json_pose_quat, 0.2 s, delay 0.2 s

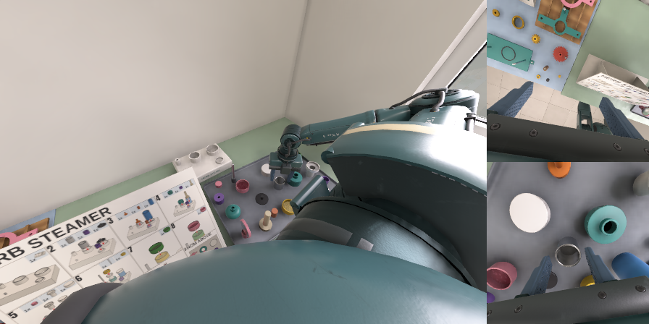R 288 -445 60, 1 0 -100, -75 -66 -1, 55. L 437 367 434, 0 0 -100, 0 -100 0, 110. Base. Head -43 46. Camera 88 -55 576, 51 -48 -72, -68 -73 0
{"right": {"position": [0.288, -0.445, 0.060], "rotation": [0.003, -0.912, 0.410, -0.006], "gripper": 0.055}, "left": {"position": [0.437, 0.367, 0.434], "rotation": [0.000, -1.000, 0.000, 0.000], "gripper": 0.110}, "base": [0.000, 0.000, 0.000], "head": [-0.749, 0.798]}

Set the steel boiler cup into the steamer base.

{"right": {"position": [0.287, -0.444, 0.044]}, "left": {"position": [0.438, 0.367, 0.434]}}
